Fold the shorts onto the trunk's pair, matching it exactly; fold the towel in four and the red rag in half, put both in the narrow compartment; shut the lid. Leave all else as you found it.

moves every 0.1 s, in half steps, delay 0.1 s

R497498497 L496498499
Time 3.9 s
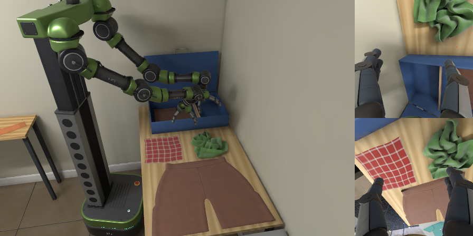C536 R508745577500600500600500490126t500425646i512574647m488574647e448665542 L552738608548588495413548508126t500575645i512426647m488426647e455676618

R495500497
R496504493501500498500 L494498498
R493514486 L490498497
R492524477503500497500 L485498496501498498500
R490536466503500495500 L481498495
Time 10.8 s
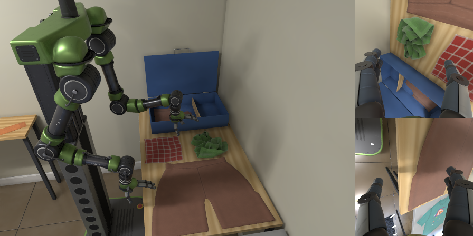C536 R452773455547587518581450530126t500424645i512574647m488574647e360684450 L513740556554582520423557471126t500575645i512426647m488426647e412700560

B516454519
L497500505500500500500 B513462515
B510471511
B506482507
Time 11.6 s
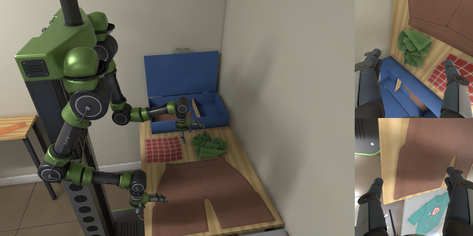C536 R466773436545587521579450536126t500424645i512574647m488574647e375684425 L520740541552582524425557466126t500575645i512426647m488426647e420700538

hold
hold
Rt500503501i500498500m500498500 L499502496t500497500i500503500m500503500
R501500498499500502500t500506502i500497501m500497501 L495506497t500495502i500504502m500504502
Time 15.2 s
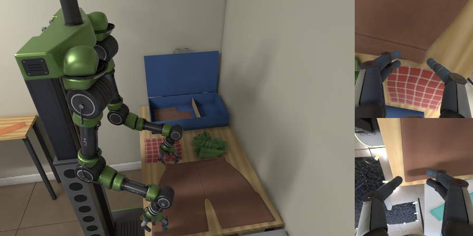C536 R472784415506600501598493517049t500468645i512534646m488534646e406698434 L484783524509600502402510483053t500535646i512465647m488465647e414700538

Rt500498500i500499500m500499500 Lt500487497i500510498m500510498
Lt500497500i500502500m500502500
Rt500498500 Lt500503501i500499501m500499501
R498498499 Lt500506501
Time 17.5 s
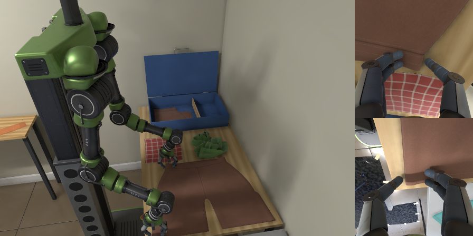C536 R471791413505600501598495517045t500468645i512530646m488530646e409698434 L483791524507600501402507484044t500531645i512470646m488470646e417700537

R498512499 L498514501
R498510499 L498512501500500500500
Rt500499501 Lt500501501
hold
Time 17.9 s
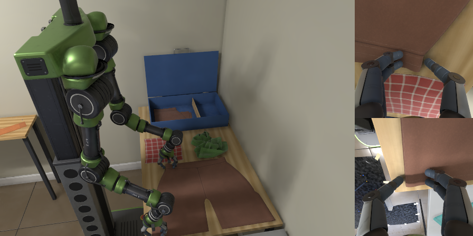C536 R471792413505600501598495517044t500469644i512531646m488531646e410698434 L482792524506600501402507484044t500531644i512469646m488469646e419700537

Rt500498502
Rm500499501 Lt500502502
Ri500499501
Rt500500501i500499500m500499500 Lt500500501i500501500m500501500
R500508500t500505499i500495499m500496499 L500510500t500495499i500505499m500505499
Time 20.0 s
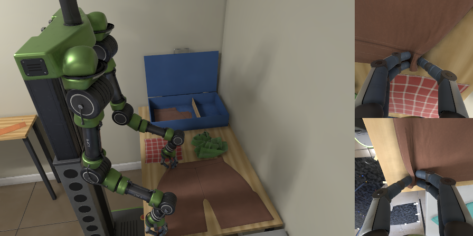C536 R474793414505600501599495516005t500490642i512511644m488512644e412699433 L485792525507600501402507484010t500514644i512487645m488487645e421700537

R506502502t500515493i500488495m500488495 L504502501t500483491i500514494m500514494
R504500501t500513494i500490496m500489496 L503502503t500486493i500513495
R504500501t500512495i500491497m500490497 Lm500513495
Rt500511495i500492497m500491497 Li500512495
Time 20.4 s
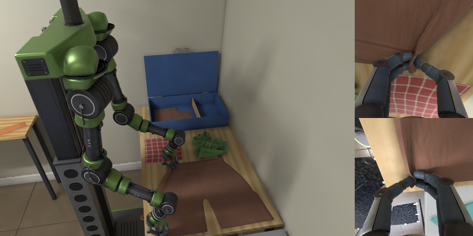C536 R475793414505600501599495516000t500493642i512508644m488509644e413699433 L486793525507600501402507484000t500507640i512490644m488491644e422700537

Rt500510495m500492497 Lt500486494
Rt500509496i500494498m500493498 Li500512495m500512495
Rt500513493i500490496m500490496 Lt500485493i500513495m500513495
Rt500515493i500489496m500489496 Lt500485492i500514494m500514494
R500502500t500517491i500487494m500486494 L502504501t500484492
Rt500518490i500487494
Ri500486494m500485494
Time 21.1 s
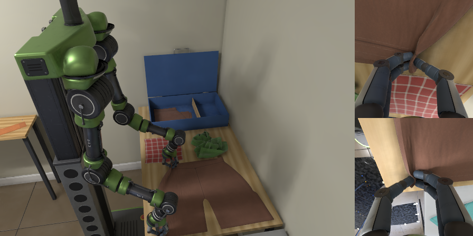C536 R475793414505600501599495516000t500493642i512508644m488508644e413699432 L487793525507600501402507484000t500507641i512490644m488491644e423699537

hold
hold
R500502500t500519490
hold
hold
Rm500485493
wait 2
R502496501501500498500 L501500502
R506490502501500496500 L503496503501500498500
R512480501502500492500 L505490503
R518468503501500490500 L506484502501500496500i500515494
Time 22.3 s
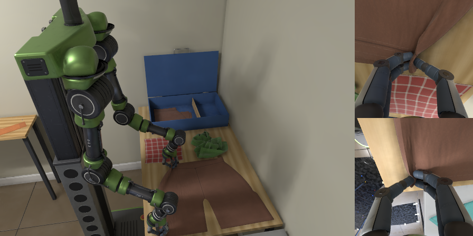C536 R475792414506600501599494516000t500493642i512507644m488508644e413699432 L487792525507600501402507484000t500507641i512490644m488491644e423700537

R524458504502500486500 L508476502500500494500m500515494
R528450505503500482500i500486493 L508472502500500492500
R531446506503500480500 L510468503500500492500
R534442505503500480500 L512468503502500492500t500483491i500515493m500515493
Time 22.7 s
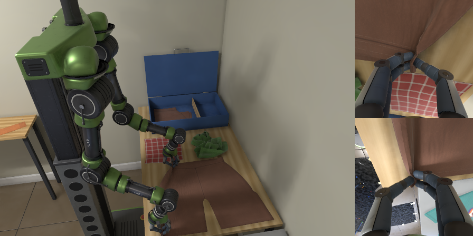C536 R479787415513599502598487516000t500493642i512507644m488508644e410699433 L488789525510600502402510484000t500507641i512491645m488492644e421700537

R538442506503500480500 L514468504502500492500
R537444508505500483500 L514470504502500492500
R539446508505500483500 L514472504502500492500
R542446507502500484500 L514474504502500492500
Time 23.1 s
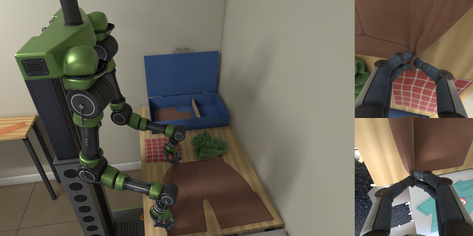C536 R485778416523597504596477516000t500493642i512507644m488508645e408698434 L491785526514599502402514484000t500506641i512491645m488492645e419700537

R547442508503500482500 L516474502502500492500
R551438509503500482500 L518472503500500492500
R557436511503500482500 L520470503501500490500
R561434510503498482500 L519470505501500490500
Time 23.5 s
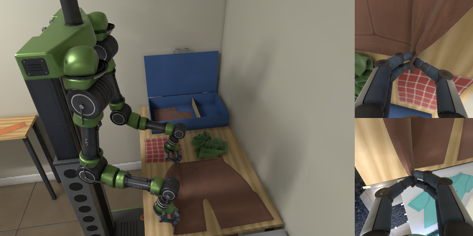C536 R493769417532595505594468515000t500493642i512507644m488508645e408698433 L493780526518598503403518484000t500506641i512491645m488492645e418700537

R565434511503498480500 L521470506503500490500
R565432511503500480500 L522472504503500490500
R565434511503500480500 L522472504503500490500
R563436512505500483500 L520474503503500490500
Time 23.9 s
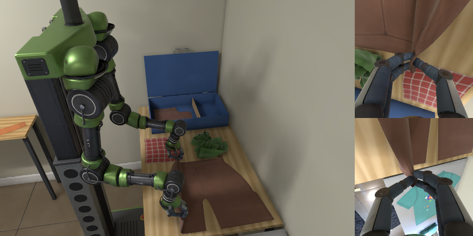C536 R503759419541591507590459515000t500493642i512507644m488508645e411699432 L497776527523597504404523484000t500506641i512491645m488492645e417700537

R561440512504500485500 L520476503500500492500
R555446510504500486500 L517478505500500492500
R547452508502500486500 L515480504
R542460507501500488500 L514482504502500494500
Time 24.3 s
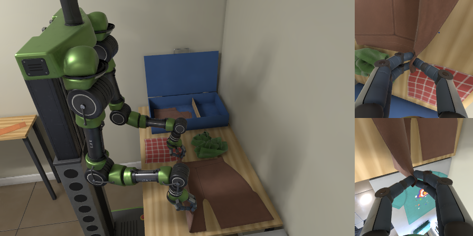C536 R514749421549587508586451514000t500493642i512507644m488508645e416700431 L501772527527596505405528484000t500506641i512491645m488492645e417700537

R530468506 L510486503
R522478504502500494500 L506490502501500496500
R510486503
R504494501
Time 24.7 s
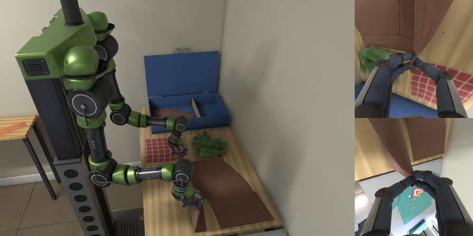C536 R520743422553584509583446514000t500493642i512507644m488509645e420700430 L503770528530595505406530485000t500506641i512491645m488492645e418700537

R500496500501500498500
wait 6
L498500501
hold
hold
L498498501 B503501500
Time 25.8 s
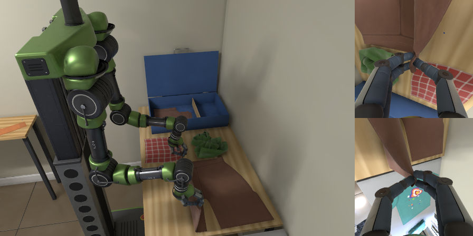C536 R520743422554584509583445514000t500493642i512507644m488509645e420700430 L503770528530595505406531485000t500506641i512491645m488492645e417700537

B511501500
B524501500
B536500500
B546500500
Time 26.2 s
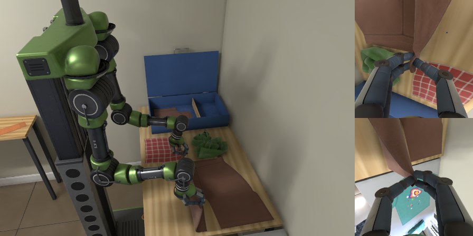C536 R523742422554583509582445513000t500493642i512507644m488509645e425700431 L506769529531595505406531485000t500506641i512491645m488492645e421700538

B553501500
B556501500
B555501499
B551501499
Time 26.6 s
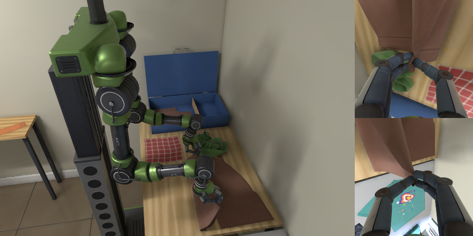C536 R545743426554584509583445514000t500493642i512507644m488509645e445700435 L528770532530595505406531485000t500506641i512491645m488492645e442700542

B543501500
B533501500
B521500500
hold
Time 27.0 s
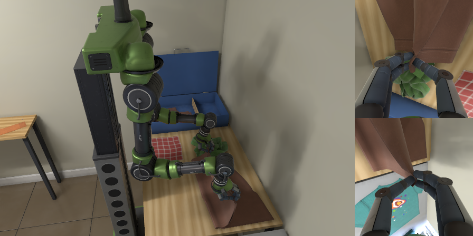C536 R563743430554584509583446514000t500493642i512507644m488509645e462700438 L546770536530595505406531485000t500506641i512491645m488492645e459700545

hold
hold
hold
hold
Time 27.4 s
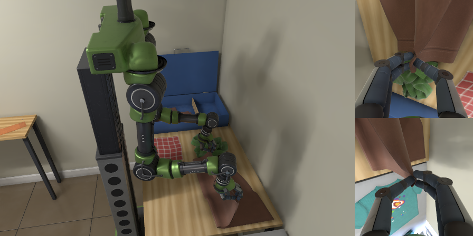C536 R564743430554584509583445513000t500493642i512507644m488509645e464700439 L547769536531595505406531485000t500506641i512491645m488492645e461700546

hold
hold
hold
hold
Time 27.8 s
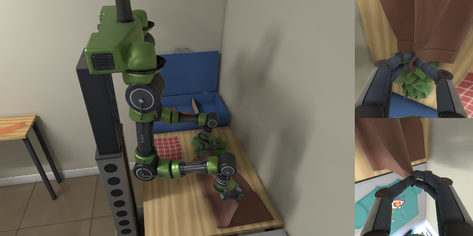C536 R565743430554584509583445513000t500493642i512507644m488509645e465700439 L548770536530595505406531485000t500506641i512491645m488492645e462700546

hold
hold
hold
hold
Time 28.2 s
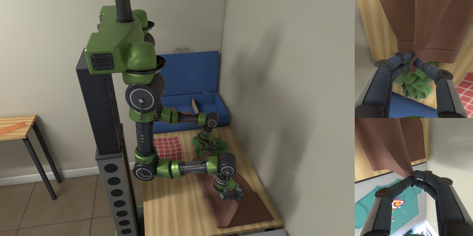C536 R565743430554584509583445513000t500493642i512507644m488509645e465700439 L547769536530595505406531485000t500506641i512491645m488492645e462700546

hold
hold
hold
R502502501 L498500499
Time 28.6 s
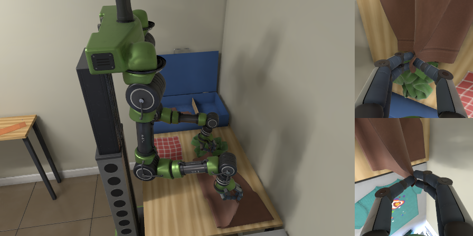C536 R565743430554584509583445513000t500493642i512507644m488509645e465700439 L548770536530595505406531485000t500506641i512491645m488492645e462700546

R510508503 L502504501
R524520504499500502500 L506508502499500502500
R535528507 L510512503499500504500
R547538508499500504500 L514516504498500506500
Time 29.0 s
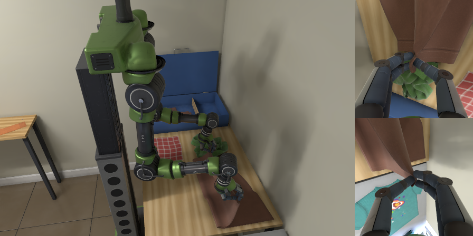C536 R566744430554584509583445513000t500493642i512507644m488509645e466700438 L548770536530595505406531485000t500506641i512491645m488492645e463700546

R555546510499500504500 L518518503498500506500
R563552512499500504500 L520522503498500506500
R565556513499498504500 L522524504498500506500
R567558513499498504500 L520524503500498506500
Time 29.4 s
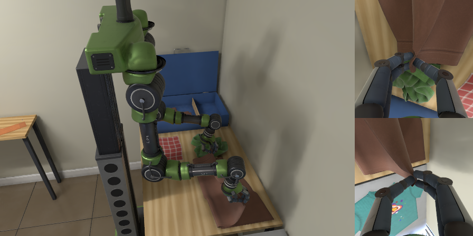C536 R575751431552585508584447514000t500493642i512507644m488509645e475700437 L551773536527596504405528485000t500506641i512491645m488492645e467699545

R565558513 L520524503500498506500
R559554511499500504500 L517522505500500506500
R553550510 L515522504498500506500
R545546510 L514520504
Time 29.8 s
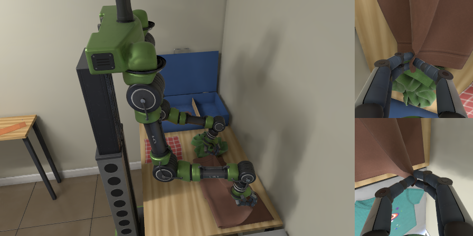C536 R585761433550586508585449515000t500493642i512507644m488509645e486699437 L554777537524597504404524484000t500506641i512491645m488492645e474698545

R539546508 L512518503499500504500
R537546508 L512518503499500504500
R537546508500500500500 L512518503498500506500
R537546508 L512520503
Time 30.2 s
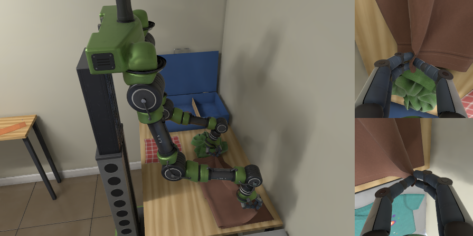C536 R593768435549587508585450515000t500493642i512507644m488509645e495698437 L556780537521598504404522484000t500506641i512491645m488492645e479697545

R535548507499500502500 L512518503498500506500
R535548507 L510518503
R533546507 L510518503499500504500
R531544506 L510518503499500504500
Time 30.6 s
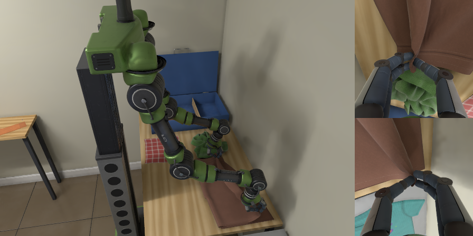C536 R599776436548587508586451515000t500493642i512507644m488509645e504695437 L558784538518598503403518484000t500506641i512491645m488492645e484695544

R529542508 L510516503499500504500
R525538507 L508514502499500504500
R523534506 L508514502499500504500
R520530503 L506512502499500504500
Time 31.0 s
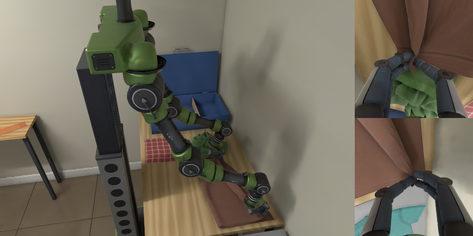C536 R604784437548587508586451515000t500493642i512507644m488509645e513691437 L560787538516599503403516484000t500506641i512491645m488492645e489694544

R518524503 L504510501
R512518503 L504506501
R508512502
L499502502
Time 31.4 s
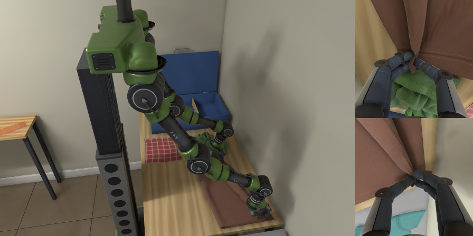C536 R607788437548587508586451515000t500493642i512507644m488509645e521687437 L561789538514599502402514484000t500506641i512491645m488492645e493692544

hold
hold
hold
hold
Rt500518490i500487494m500485493 L500498500t500486493i500514494m500513494
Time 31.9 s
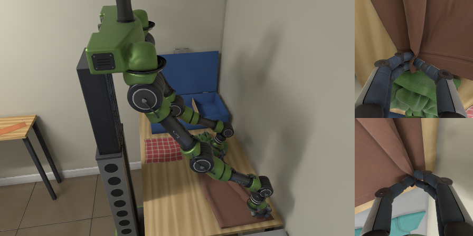C536 R608789437548587508586451515000t500493642i512507644m488509645e523686437 L561789538514599502402514484000t500506641i512491645m488492645e494692544

R499498502t500509496i500494498m500492497 Lt500489495i500511495m500510495
R501496502t500496501i500504501m500502500 L502498501t500494497i500507497m500506497
R504496501t500490503i500509502m500507501 L504498501t500504502i500498500m500497500
R504494501t500487503i500512502m500510502 L506498502t500513504i500490502m500490502
R506494502i500508501 L506498502t500513504i500491502
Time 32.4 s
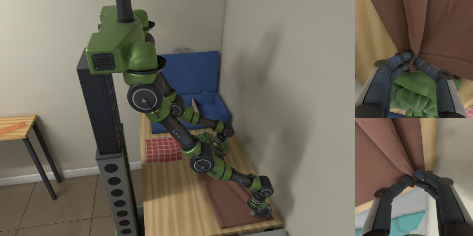C536 R609789438548587508586451515009t500487644i512513646m488513646e524685437 L562789538514599502402514484001t500508642i512490645m488490645e495691544

R508494502t500493501i500506501m500507501 L508498502t500515503i500489502m500489502
R508492502t500496500i500504500 L508498502t500506501i500495501m500495501
R508492502t500496500i500504500m500504500 L510498503t500506500i500494500m500493500
R508492502t500497500i500503500m500503500 L510498503t500503500m500496500
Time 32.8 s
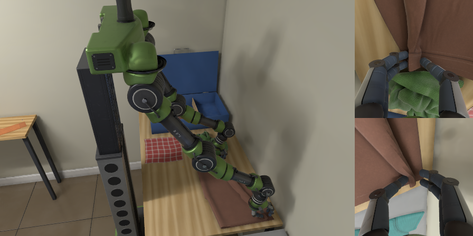C536 R610789438548587508586451515025t500478646i512520647m488521647e526684437 L564789538514599502402514483026t500523646i512479647m488480647e497690544

R508494502t500496500i500504500m500504500 L510498503t500505500i500494500m500494500
L505498503i500496500
R501496502
hold
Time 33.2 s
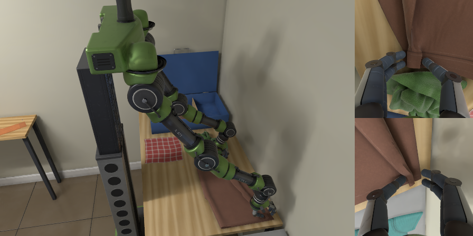C536 R611788438548587508586451515033t500474646i512524647m488524647e527683437 L565789539514599502402514483036t500527646i512474647m488474647e499689544

R498496501
hold
L498498499
hold
hold
